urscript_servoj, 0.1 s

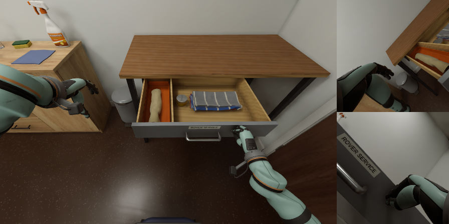R joints -1 38 -13 127 -27 -37 77, 496 -275 57, 74 0 -67, 67 1 74, 0, tips 12 35 104, 18 41 105, 4 41 104. L joints 52 62 -10 138 95 -128 102, 489 237 241, 18 0 -98, -98 0 -18, 72, tips 13 3 105, 18 -82 105, 3 -81 105. Torso joints 148. Base. Head 0 36. Camera 211 0 531, 64 0 -77, 0 -100 0
servoj([-0.0241, 0.6640, -0.2185, 2.2129, -0.4662, -0.6541, 1.3368]) # right
rq_move(255) # right
set_thumb([0.012, 0.035, 0.104]) # right
set_index([0.018, 0.041, 0.105]) # right
set_middle([0.004, 0.041, 0.104]) # right
servoj([0.8994, 1.0845, -0.1716, 2.3998, 1.6568, -2.2404, 1.7805]) # left
rq_move(26) # left
set_thumb([0.013, 0.003, 0.105]) # left
set_index([0.018, -0.082, 0.105]) # left
set_middle([0.003, -0.081, 0.105]) # left
set_torso([0.148])
set_base([0.000, 0.000, 0.0000])
set_head([0.0008, 0.6208])

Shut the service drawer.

servoj([0.0052, 0.6634, -0.2234, 2.1889, -0.4498, -0.6594, 1.3313]) # right
set_thumb([0.012, 0.039, 0.103]) # right
set_index([0.018, 0.040, 0.105]) # right
set_middle([0.004, 0.042, 0.104]) # right
servoj([0.9003, 1.0831, -0.1727, 2.3979, 1.6558, -2.2404, 1.7794]) # left
rq_move(25) # left
set_index([0.018, -0.083, 0.105]) # left
set_middle([0.003, -0.082, 0.105]) # left
set_base([0.000, 0.000, 0.0004])
